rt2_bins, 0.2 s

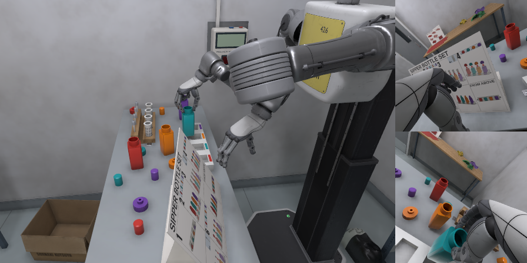R 523 -256 193, -1 -1 -100, 100 -2 -1, 34, tips 14 24 134, 26 73 135, 6 75 135, -11 47 60. L 403 139 207, 0 0 -100, -94 -34 0, 104, tips 9 10 133, 25 -112 135, 6 -113 135, -11 -113 131. Base. Camera 623 790 696, -12 -85 -51, -99 14 1

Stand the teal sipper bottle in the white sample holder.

0 110 166 128 129 130 120 208 128 128 128 128 128 128 128 128 128 128 128 128 128 128 128 128 128 128 0 128 128 128 128 128 128 128 128 128 128 128 128 128 128 128
